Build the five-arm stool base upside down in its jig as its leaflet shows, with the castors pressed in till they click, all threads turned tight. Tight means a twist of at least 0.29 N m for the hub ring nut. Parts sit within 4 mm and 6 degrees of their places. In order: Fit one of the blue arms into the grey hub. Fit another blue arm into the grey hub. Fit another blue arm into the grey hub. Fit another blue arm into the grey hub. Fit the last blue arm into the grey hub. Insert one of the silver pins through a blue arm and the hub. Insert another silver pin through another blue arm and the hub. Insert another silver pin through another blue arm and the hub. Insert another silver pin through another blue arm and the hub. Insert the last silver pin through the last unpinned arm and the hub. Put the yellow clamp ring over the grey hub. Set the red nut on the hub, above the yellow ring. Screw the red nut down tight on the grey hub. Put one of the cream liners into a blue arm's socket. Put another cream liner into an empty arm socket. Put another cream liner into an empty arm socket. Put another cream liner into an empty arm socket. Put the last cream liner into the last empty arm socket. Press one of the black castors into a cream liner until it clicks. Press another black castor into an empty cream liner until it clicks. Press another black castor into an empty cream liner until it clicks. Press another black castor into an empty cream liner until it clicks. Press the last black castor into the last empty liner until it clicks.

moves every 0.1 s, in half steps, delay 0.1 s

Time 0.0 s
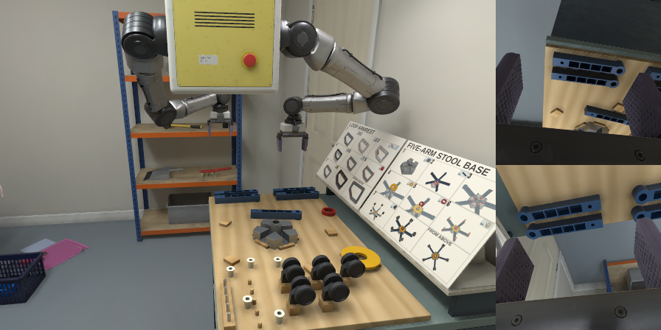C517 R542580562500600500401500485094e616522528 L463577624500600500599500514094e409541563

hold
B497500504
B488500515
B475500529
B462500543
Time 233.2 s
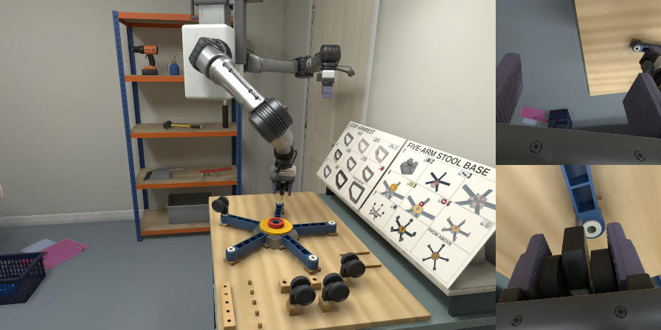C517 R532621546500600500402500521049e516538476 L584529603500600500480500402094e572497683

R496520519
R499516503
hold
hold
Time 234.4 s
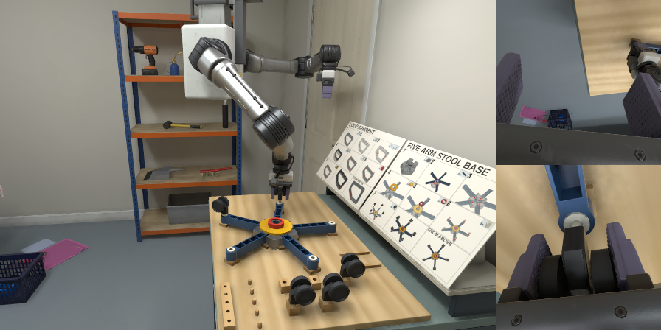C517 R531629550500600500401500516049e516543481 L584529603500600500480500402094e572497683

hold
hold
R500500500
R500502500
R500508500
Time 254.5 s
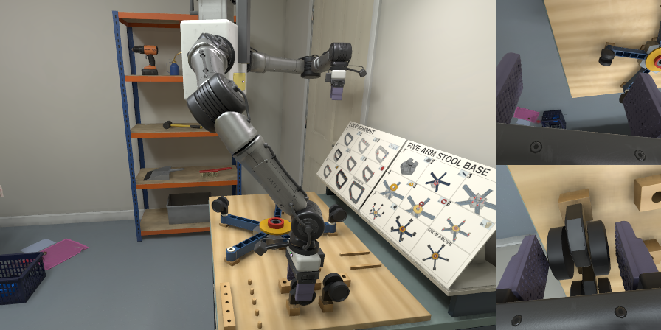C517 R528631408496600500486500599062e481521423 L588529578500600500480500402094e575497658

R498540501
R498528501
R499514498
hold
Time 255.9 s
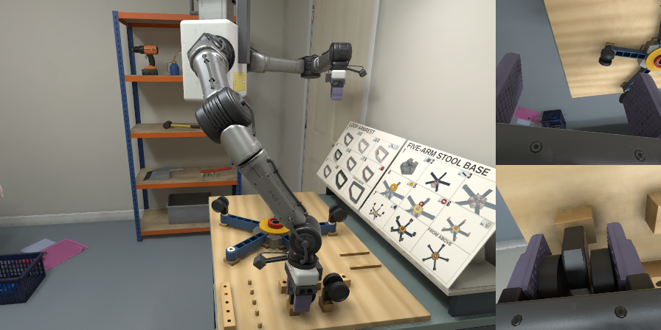C517 R528638408496600500486500599049e483526426 L588529578500600500480500402094e575497658

R500496500e506492498
R500486500
R502470499
R499446503500502500500
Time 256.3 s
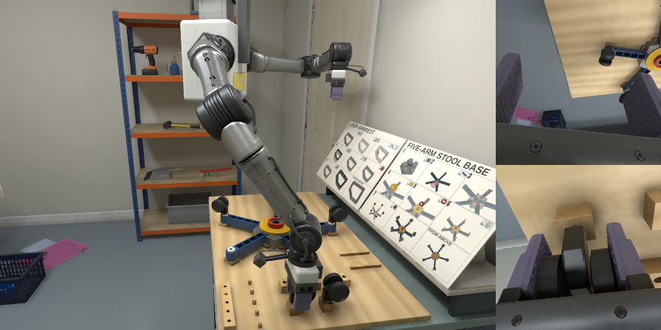C517 R528634408496600499486500599049e483523424 L588529578500600500480500402094e575497658

R496424505500508500500
R486412515500524500500
R475412527502540499500
R465430541501556497500
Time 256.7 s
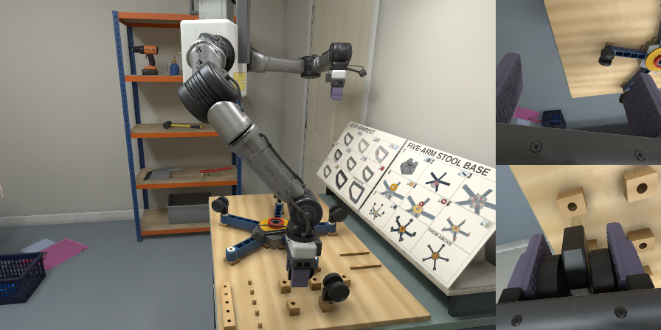C517 R525617412496600500503500600049e472510419 L588529578500600500480500402094e575497658

R458454548502566499500
R454476550502572499500
R455488547500572500500
R456498549500572500500
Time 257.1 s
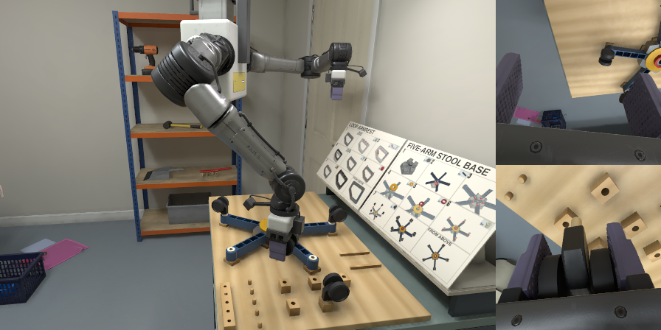C517 R516610422497600501552500585049e462503417 L588529578500600500480500402094e575497658

R456506549500572500500
R456510549499572498500
R455512547499572498500
R453516549500572500500
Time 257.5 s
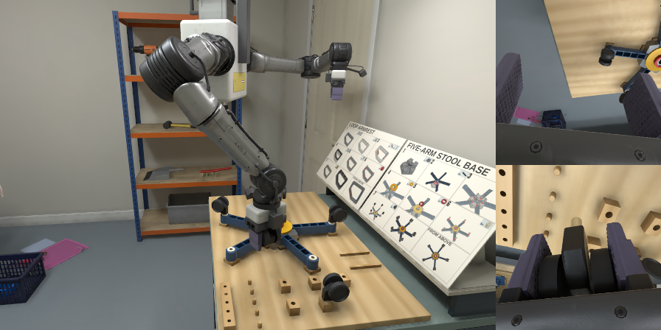C517 R506612433499600501589500546049e457502417 L588529578500600500480500402094e575497658

R456518549500572500500
R456518549500572500500
R455518547500572500500
R453518549500574500500
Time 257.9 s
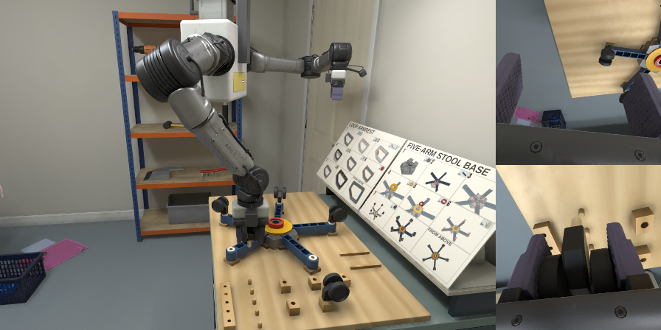C517 R496616443500600501600500494049e455503418 L588529578500600500480500402094e575497658

R458518545500568500500
R472512531500546500500
R487504513500522500500
R495500503498510501500
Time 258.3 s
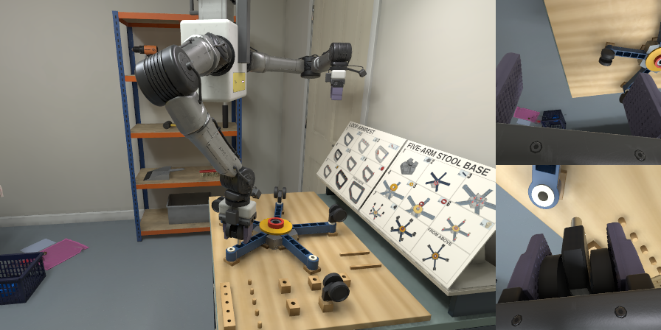C517 R490618450500600501592500460049e455505418 L588529578500600500480500402094e575497658

R495502503498508501500
R494502506500508500500
R494502506500508500500
R496502505500508500500
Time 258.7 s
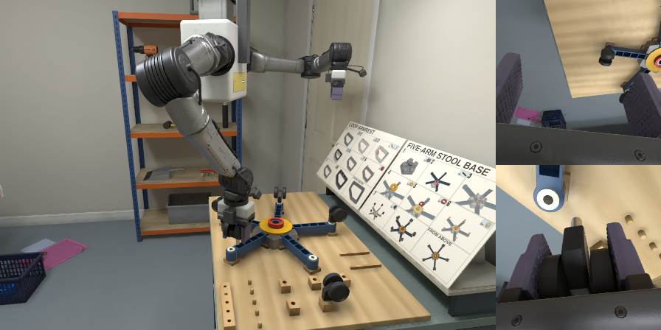C517 R489619451500600501589500455049e455506418 L588529578500600500480500402094e575497658

R496502505500508500500e506498498
R494502506500508500500e503502501
R497504509500508500500e492510503
R494504509500508500500e482514505
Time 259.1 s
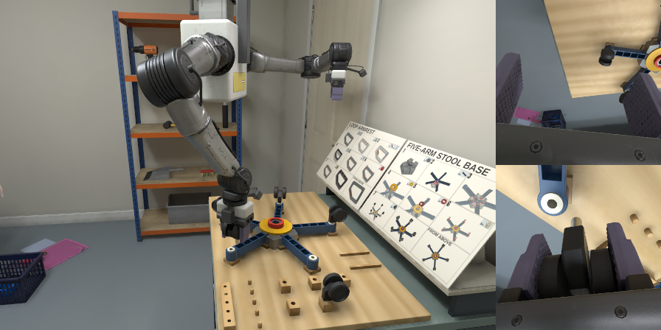C517 R488619453500600501586500449049e455507418 L588529578500600500480500402094e575497658

R494502506500508500500e476510504
R494500502500508500500e475510505
R496502505500508500500e476514507
R497504509500508500500e474516508
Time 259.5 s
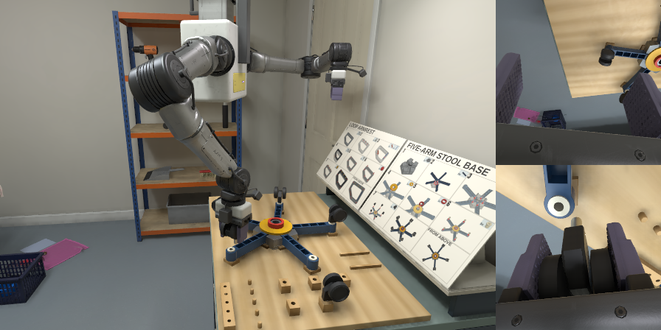C517 R487620454500600501583500444049e450509419 L588529578500600500480500402094e575497658

R497504507499508498500e472516509
R494502502499510498500e468514510
R490504507500516500500e457522515
R485510513498522501500e442536525
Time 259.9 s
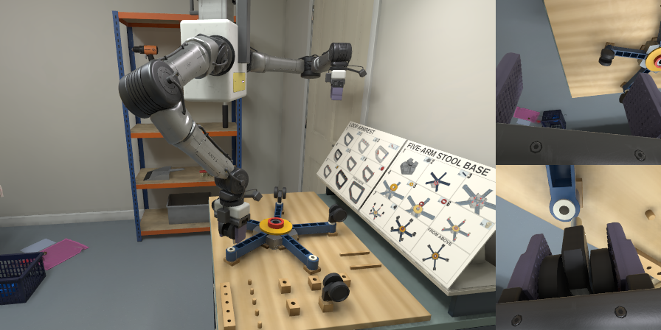C517 R485621456500600501578500437049e442513422 L588529578500600500480500402094e575497658

R482514517498524501500e431544534
R488516511500516500500e446538531
R497516502e470530523
R503510498e488516511
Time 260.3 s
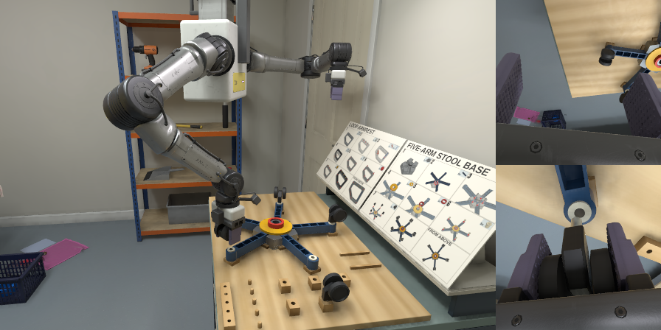C517 R483624458500600500570500429049e431522428 L588529578500600500480500402094e575497658

Re498506504
R500500500
hold
hold
R502506499
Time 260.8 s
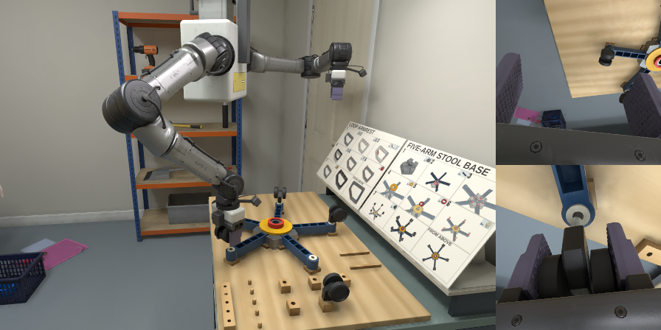C517 R483625458500600500570500429049e431522429 L588529578500600500480500402094e575497658

R502512499e489518512
R502516499e484522516
R499516498e485522517
R502514499e485522517
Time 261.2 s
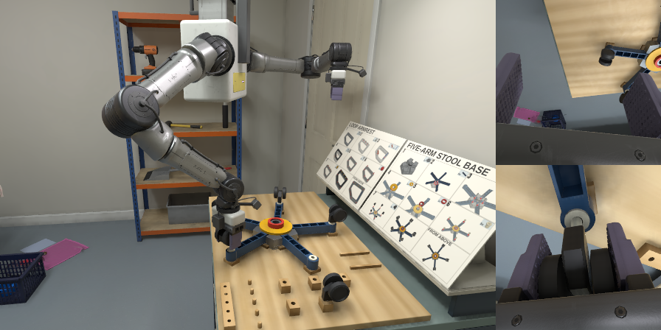C517 R483628457500600500570500429049e428527432 L588529578500600500480500402094e575497658

R500512500e487520516
R500508500e492512510
Re497502502
hold
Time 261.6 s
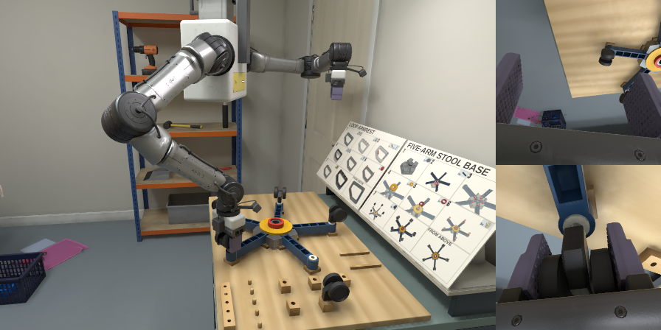C517 R483630457500600500570500429049e427529434 L588529578500600500480500402094e575497658

hold
R500506500
R500516500e490520517
R500522500e484528523
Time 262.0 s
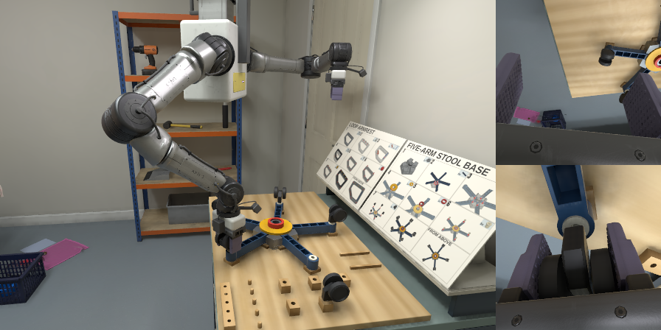C517 R483631457500600500570500429049e426531435 L588529578500600500480500402094e575497658

R498522501e487528523
R501524502e489528522
R500528500e490530524
R500530500e495526521
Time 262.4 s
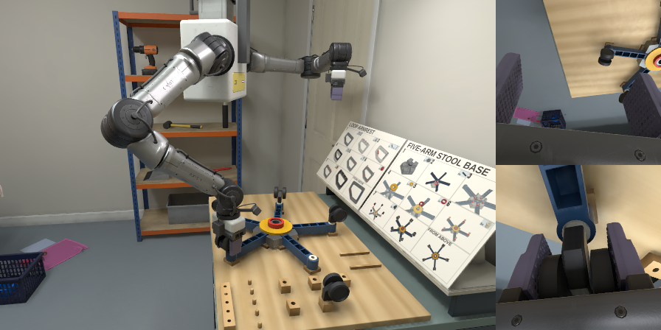C517 R483632457500600501570500429049e423534439 L588529578500600500480500402094e575497658

R500528500
R501512502e490514514
R501496502e480510516
R501492502
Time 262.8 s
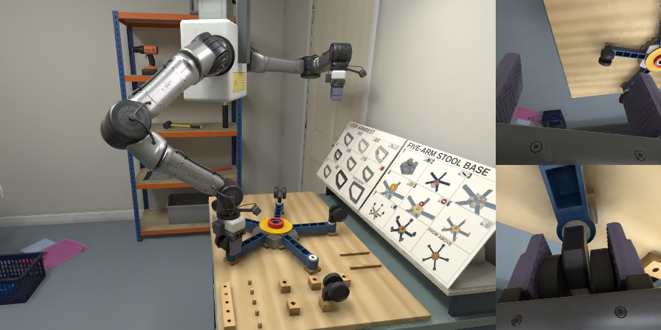C517 R483632457500600500570500429049e421536441 L588529578500600500480500402094e575497658

hold
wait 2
R500494500500502500513
hold
hold
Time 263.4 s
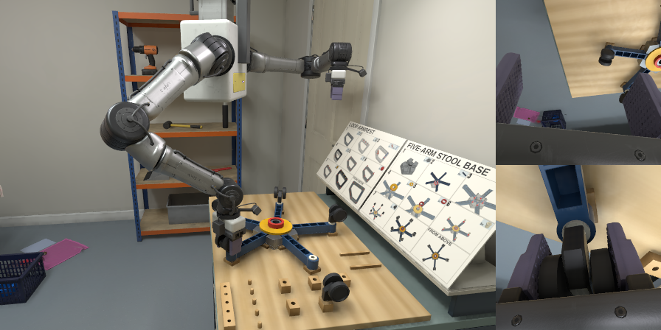C517 R483632457500600500570500429049e420536441 L588529578500600500480500402094e575497658

hold
hold
R498502501500500500500
R500500500
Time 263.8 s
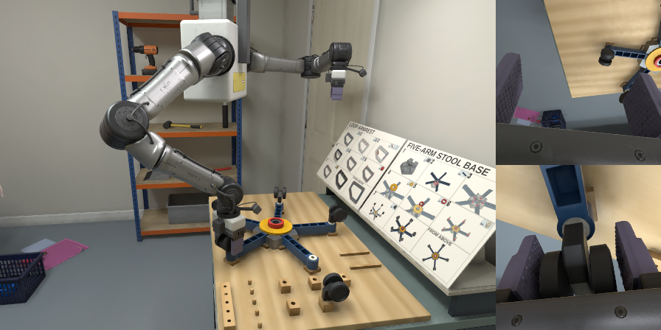C517 R483631457500600500570500428062e420535441 L588529578500600500480500402094e575497658

R500488500e488500508
R500470500e478494510
R500442500e477474499
R502418496500496500500e474462494
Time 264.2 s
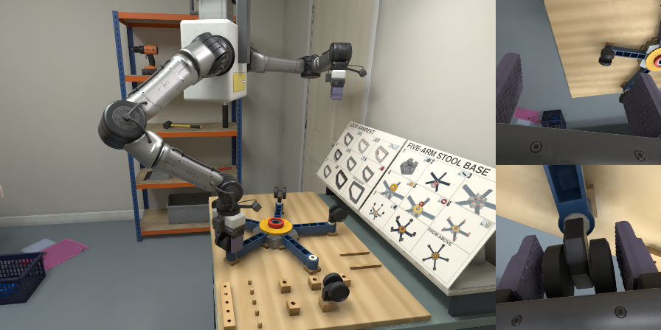C517 R483627458500600500570500428062e417533442 L588529578500600500480500402094e575497658

R519410485500480500500e496448473
R535418476500462500500e519450460
R555440463500446500500e543460454
R562466460502434499500
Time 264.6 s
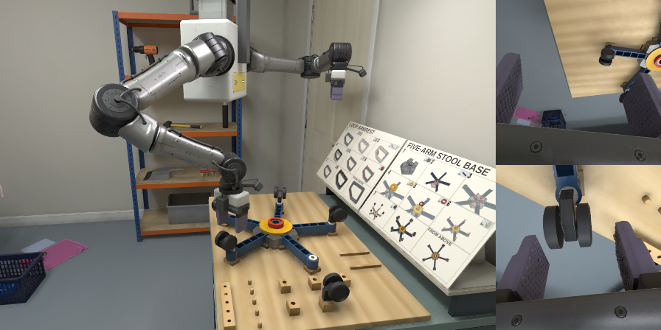C517 R488608454500600500583500444062e420523435 L588529578500600500480500402094e575497658

R569484456502428499500
R570494453502426499500
R568502454500428500500
R566506455500428500500
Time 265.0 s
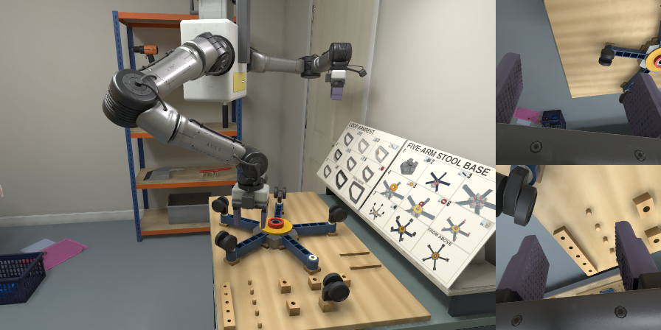C517 R503605444500600501600500494062e437517424 L588529578500600500480500402094e575497658

R566510455501428502500
R566514455501426502500
R566516455502426499500
R568518454502426499500
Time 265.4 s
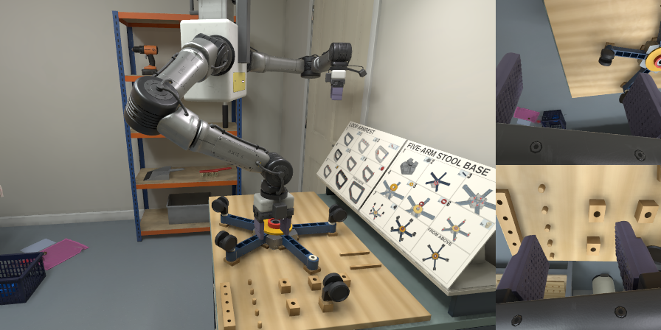C517 R517608434499600502588500547062e447525425 L588529578500600500480500402094e575497658

R566518455500428500500
R567518457500428500500
R568518454500426500500
R568518454498426501500
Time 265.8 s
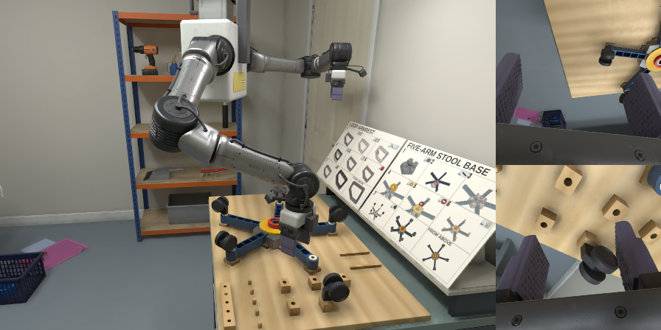C517 R532612424497600502551499586062e460535428 L588529578500600500480500402094e575497658

R566520455498428501500
R563520457500430500500
R553520464500440500500
R539520471498456501500
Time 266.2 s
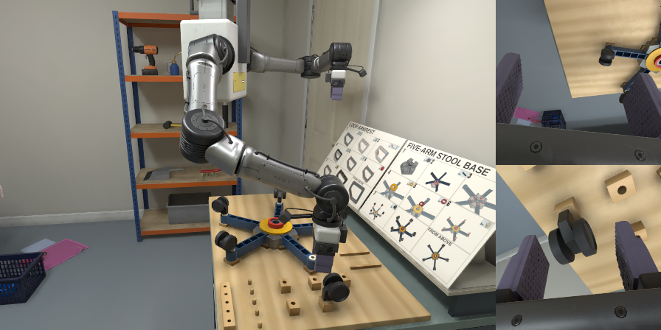C517 R546616415496600501501499600062e475541432 L588529578500600500480500402094e575497658

R520522484497476499500
R506520494
R497512499
R498504501500500500500
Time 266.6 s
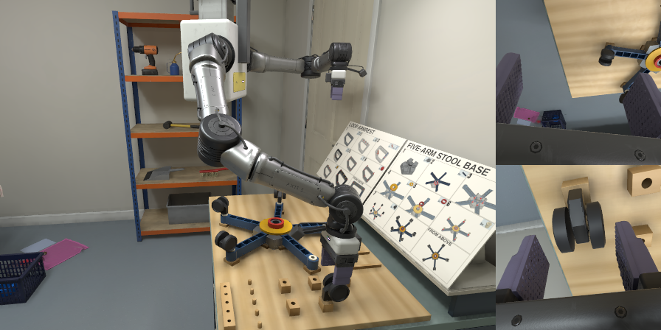C517 R550620412496600499485500599062e479543434 L588529578500600500480500402094e575497658

hold
hold
R500512500
R500524500
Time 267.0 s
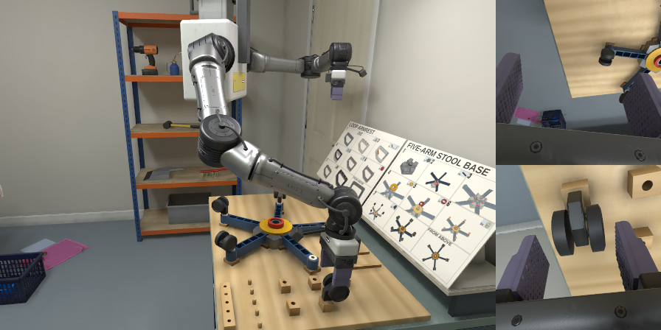C517 R550621412496600500485500599062e480543434 L588529578500600500480500402094e575497658

R500538500
R497546499
R497550499
R498548501
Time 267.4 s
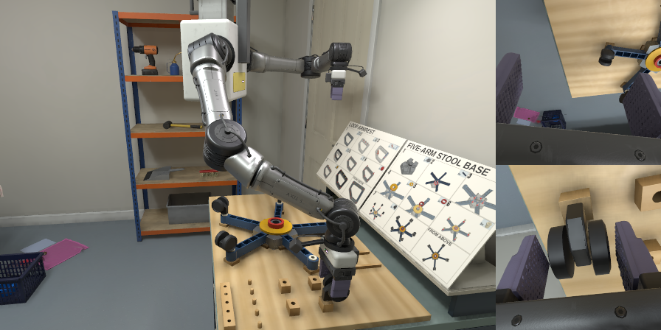C517 R549631412496600500485500599062e484547438 L588529578500600500480500402094e575497658

R498540501
R499530498
R499514498
R500504500
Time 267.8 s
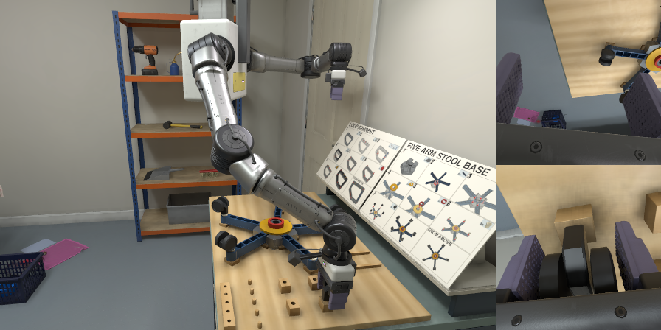C517 R549637412496600500485500599062e487550442 L588529578500600500480500402094e575497658

R500500500
hold
R500500500500502500460
R500500500500502500460
R500500500500500500460
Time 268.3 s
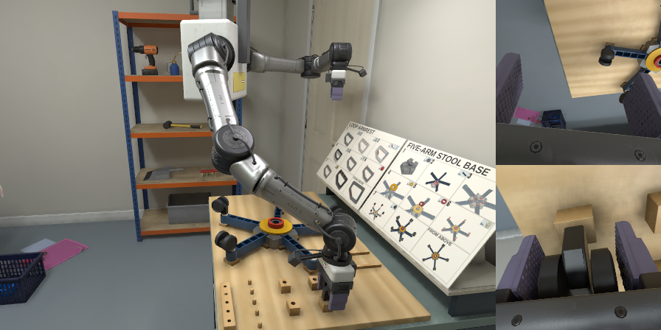C517 R549638412496600500486500599062e487550442 L588529578500600500480500402094e575497658

hold
R500500500500500500460
R500500500500500500490
R500500500500500500490
R500500500500500500490
R500496500
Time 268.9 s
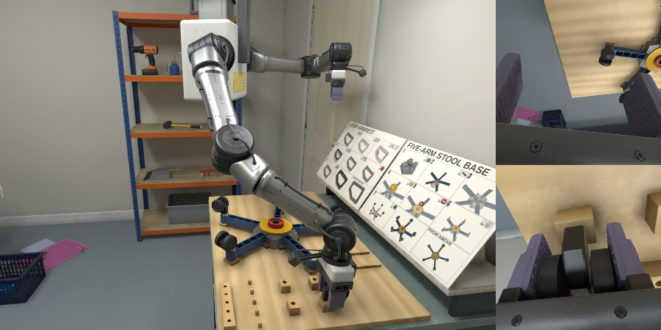C517 R549638412496600500486500599049e487550442 L588529578500600500480500402094e575497658

R500484500
R502466499
R501440502500502500500
R501418509500508500500
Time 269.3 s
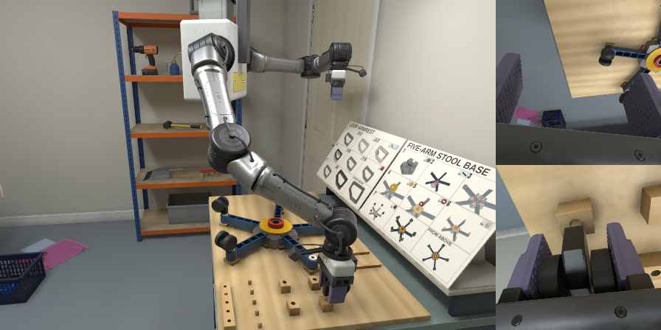C517 R549630412496600499486500599049e483547438 L588529578500600500480500402094e575497658

R498412526500528500500
R497418546502548499500
R494448562501562497500
R494482569501570497500
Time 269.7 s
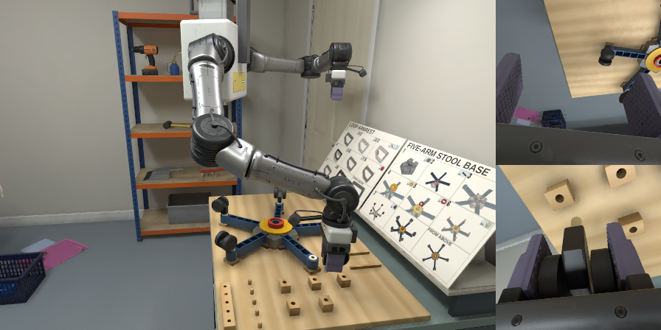C517 R549614421497600500518501598049e473542433 L588529578500600500480500402094e575497658

R493508575501576497500
R494520577501576497500
R494526574499576498500
R495528571499572498500e490536528
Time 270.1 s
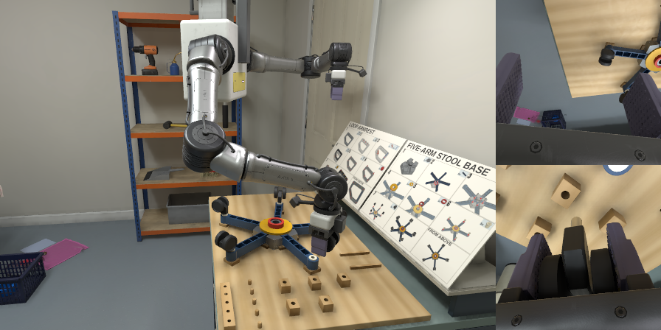C517 R547617437499600500568500573049e469549437 L588529578500600500480500402094e575497658

R495528561499562498500
R496526544500548500500
R497524524500526500500
R500520507
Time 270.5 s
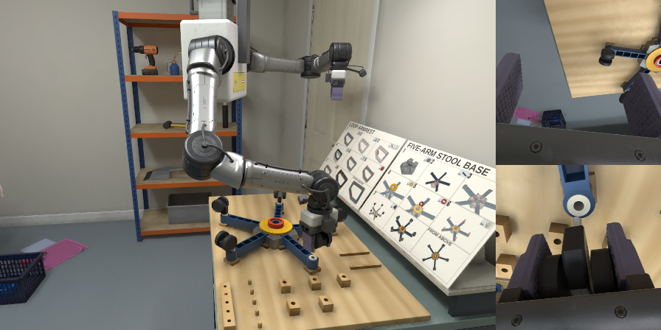C517 R547623447500600500589500545049e468555443 L588529578500600500480500402094e575497658

R500512500500502500500
hold
hold
R500506500
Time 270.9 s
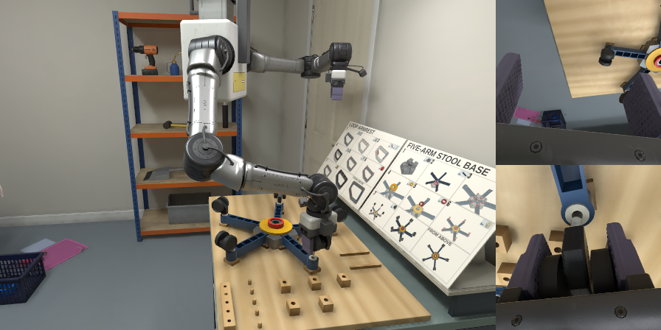C517 R547625447500600500590500544049e468556444 L588529578500600500480500402094e575497658

R500514500499500498500
R501516502
R500516500
R500514500
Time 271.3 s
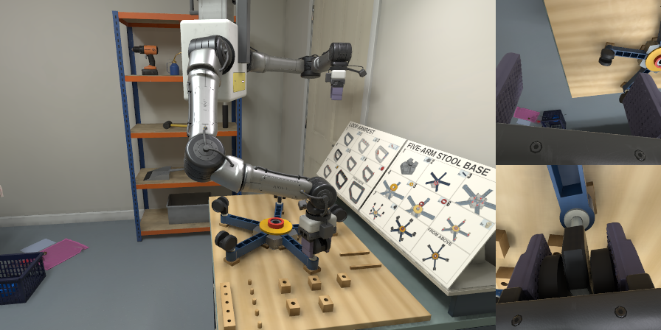C517 R547628447500600500590500544049e468557445 L588529578500600500480500402094e575497658

R500512500
hold
R502502499
hold
